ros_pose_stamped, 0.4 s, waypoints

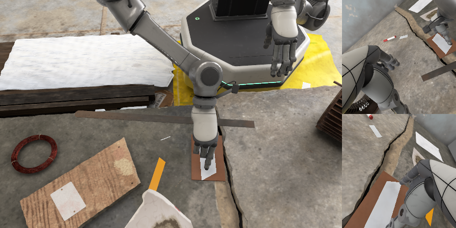R 607 -273 43, 1 0 -100, 99 -13 1, 64, tips 9 -5 134, 17 103 137, 6 47 80, -11 43 71. L 407 -62 211, 0 0 -100, -100 0 0, 104, tips 9 10 133, 25 -112 135, 7 -113 135, -11 -113 131. Camera 1023 -418 765, -61 6 -79, 9 100 0
right_pose: {position: {x: 0.6071, y: -0.2733, z: 0.0435}, orientation: {x: 0.752, y: 0.659, z: 0.003, w: 0.001}}
right_gripper: {position: 0.0641}
right_thumb: {thumb_x: 0.0095, thumb_y: -0.0051, thumb_z: 0.1341}
right_index: {index_x: 0.0165, index_y: 0.1034, index_z: 0.1368}
right_middle: {middle_x: 0.0065, middle_y: 0.0472, middle_z: 0.0801}
right_ring: {ring_x: -0.0106, ring_y: 0.0431, ring_z: 0.0712}
left_pose: {position: {x: 0.4074, y: -0.0617, z: 0.2115}, orientation: {x: 0.707, y: -0.707, z: -0.001, w: 0.000}}
left_gripper: {position: 0.1037}
left_thumb: {thumb_x: 0.0088, thumb_y: 0.0099, thumb_z: 0.1331}
left_index: {index_x: 0.0249, index_y: -0.1125, index_z: 0.1348}
left_middle: {middle_x: 0.0065, middle_y: -0.1126, middle_z: 0.1353}
left_ring: {ring_x: -0.0114, ring_y: -0.1133, ring_z: 0.1313}

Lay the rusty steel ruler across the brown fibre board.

right_pose: {position: {x: 0.5689, y: -0.3012, z: 0.0585}, orientation: {x: 0.755, y: 0.655, z: 0.021, w: -0.016}}
right_gripper: {position: 0.0460}
right_thumb: {thumb_x: 0.0126, thumb_y: 0.0109, thumb_z: 0.1303}
right_index: {index_x: 0.0165, index_y: 0.0952, index_z: 0.1356}
right_middle: {middle_x: 0.0065, middle_y: 0.0472, middle_z: 0.0800}
right_ring: {ring_x: -0.0106, ring_y: 0.0435, ring_z: 0.0708}
left_pose: {position: {x: 0.4073, y: -0.0617, z: 0.2115}, orientation: {x: 0.707, y: -0.707, z: -0.001, w: 0.000}}
